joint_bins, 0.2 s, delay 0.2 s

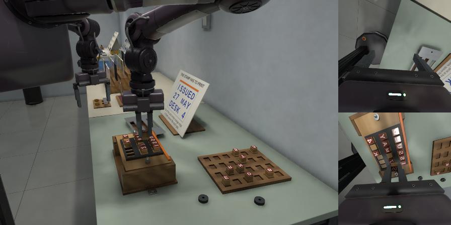R joints 94 40 -113 134 -73 -11 128, 296 -131 896, 0 0 -100, 81 -59 0, 17. L joints 93 69 -112 130 -75 -11 52, 330 256 891, 0 0 -100, 99 -13 0, 110. Torso joints 752. Base. Camera -87 -661 1203, 63 69 -36, 74 -67 -1

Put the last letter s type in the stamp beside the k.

123 114 124 125 132 121 129 0 130 128 129 129 126 130 129 255 125 128 128 128
